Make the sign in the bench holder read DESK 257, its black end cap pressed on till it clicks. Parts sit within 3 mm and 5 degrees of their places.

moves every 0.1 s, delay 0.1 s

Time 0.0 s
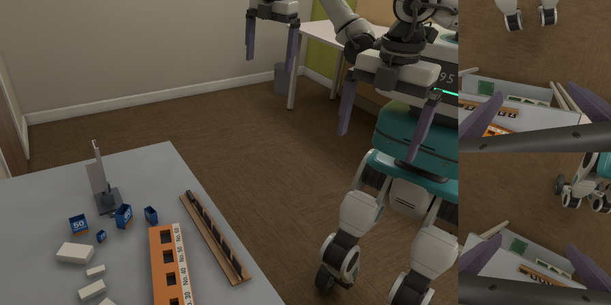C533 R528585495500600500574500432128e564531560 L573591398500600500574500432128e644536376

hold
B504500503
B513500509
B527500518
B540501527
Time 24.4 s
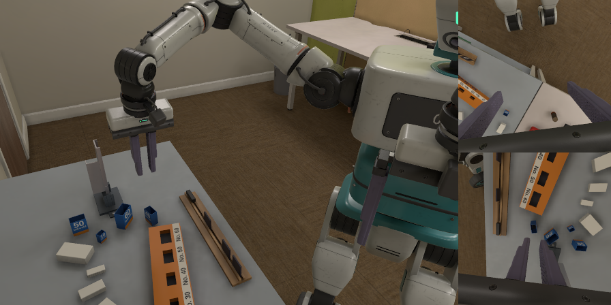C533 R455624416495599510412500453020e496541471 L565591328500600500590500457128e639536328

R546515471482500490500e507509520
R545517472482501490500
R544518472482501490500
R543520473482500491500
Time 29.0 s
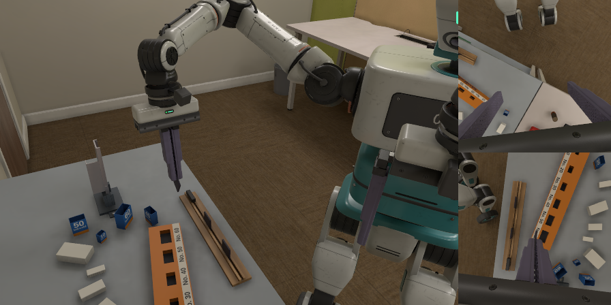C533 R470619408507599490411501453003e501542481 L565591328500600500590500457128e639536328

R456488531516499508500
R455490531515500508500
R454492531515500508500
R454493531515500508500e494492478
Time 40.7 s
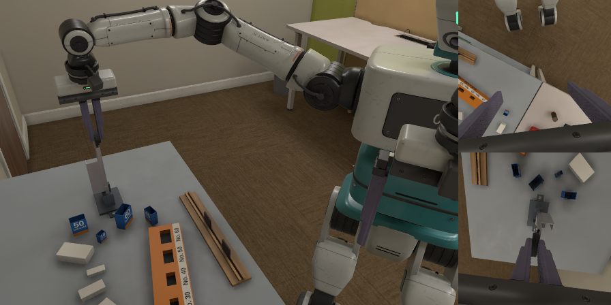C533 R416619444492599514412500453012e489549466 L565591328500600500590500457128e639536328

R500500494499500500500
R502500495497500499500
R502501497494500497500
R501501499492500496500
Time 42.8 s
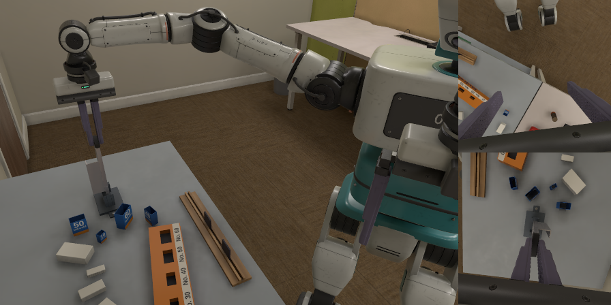C533 R416620442499600500412499453012e488554466 L565591328500600500590500457128e639536328

R500505501
R499501500
R499497500
R500495500
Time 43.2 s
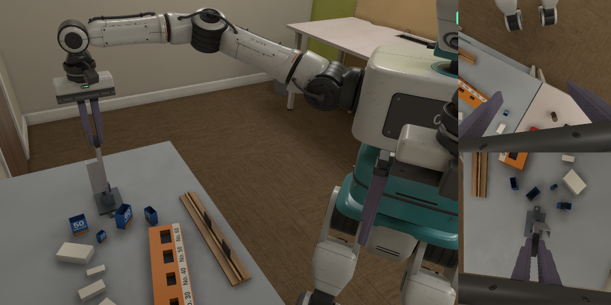C533 R416620442500600500412500453012e487554465 L565591328500600500590500457128e639536328

R500493500
R500494500
R500496500
hold
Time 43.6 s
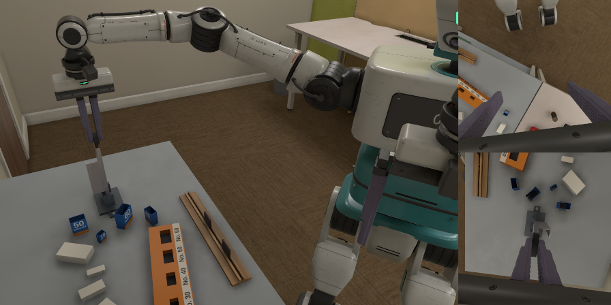C533 R416618442500600500412500453012e488553465 L565591328500600500590500457128e639536328

hold
hold
R500496500
R501492501
R504490505503500502500
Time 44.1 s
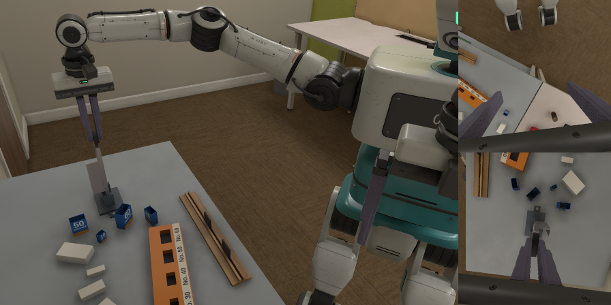C533 R416616442500600500412500453012e488552465 L565591328500600500590500457128e639536328

R508491510506500503500
R512493514508500504500
R514497516509501504500
R512499512507501503500
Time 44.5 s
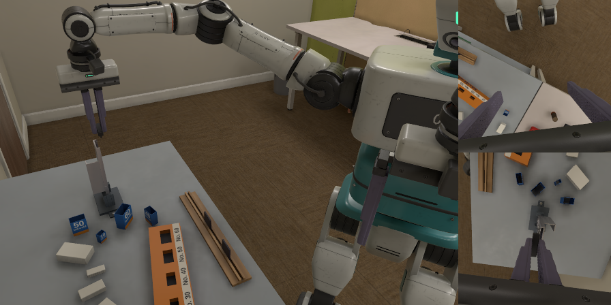C533 R419613446495600507412499453012e491549470 L565591328500600500590500457128e639536328

R508500508504500501500
R503500504502500501500
R501500501501500500500e502495499
hold
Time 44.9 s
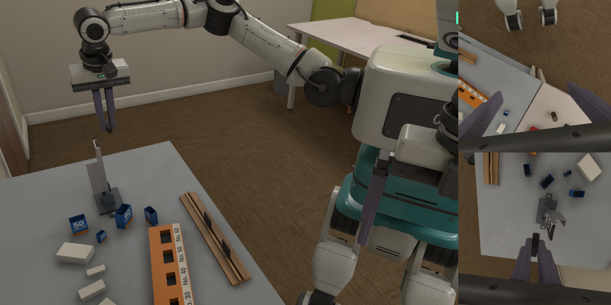C533 R422613450492599515411500454012e495546474 L565591328500600500590500457128e639536328

hold
R495503496
R490506492
R485508488
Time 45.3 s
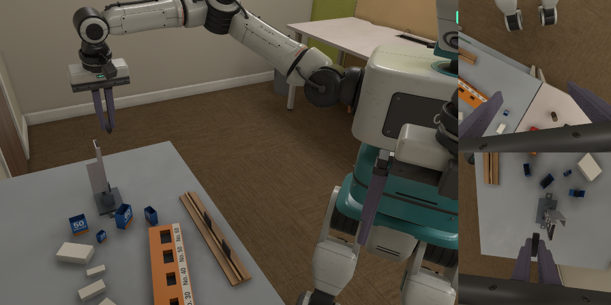C533 R422613450492599515411500454012e494545473 L565591329500600500590500457128e639536328

R484510486
R488511490499500501500
R493510495
R497505496
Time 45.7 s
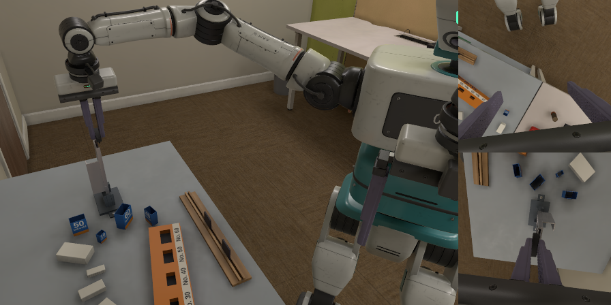C533 R416618444492599514411500454012e489550466 L565591328500600500590500457128e639536328

R499502495
R500501494499500499500
R501500495497500498500
R501501497494500497500
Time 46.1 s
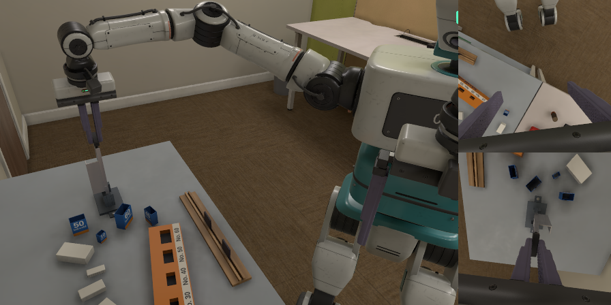C533 R415619443492599514411500454012e489550465 L565591328500600500590500457128e639536328

R501501498492500496500
R501502500492500496500
R500502500494500497500
R500502502496500498500
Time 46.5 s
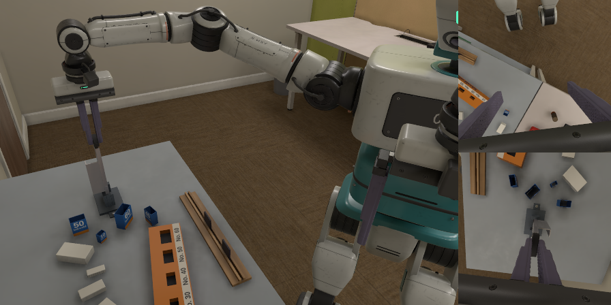C533 R416619442498600503411500454012e488554466 L565591328500600500590500457128e639536328

R500503502
hold
hold
hold
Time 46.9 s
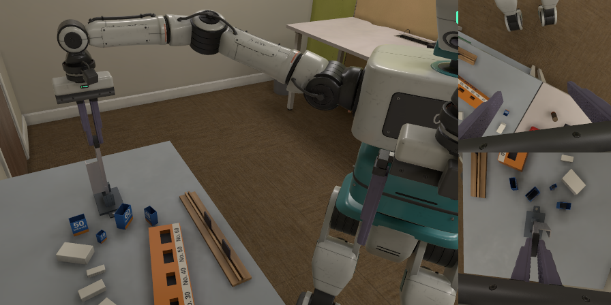C533 R416620442500600500411500454012e487555466 L565591328500600500590500457128e639536328

R500504500
R500507500
R500511500
R499514500
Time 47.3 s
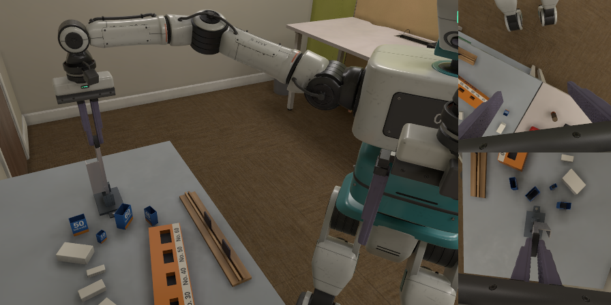C533 R416620442499600500411499454012e487555466 L565591328500600500590500457128e639536328

R499517500
R500520501
hold
R500518501
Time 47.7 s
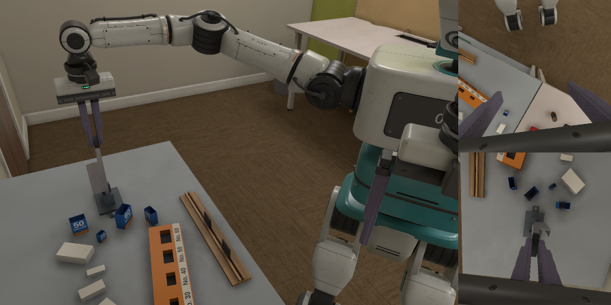C533 R416620442498600499411498454012e487556467 L566591328500600500590500457128e639536327

R499513500
R500507501
R500501501
R500497500
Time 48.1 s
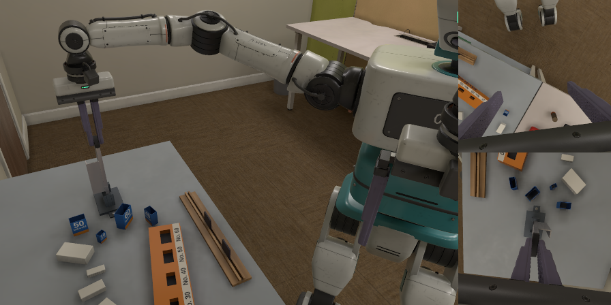C533 R416620442500600500411500454012e487556466 L565591328500600500590500457128e639536328

R499494500
R500492500
R500494500
R500496500
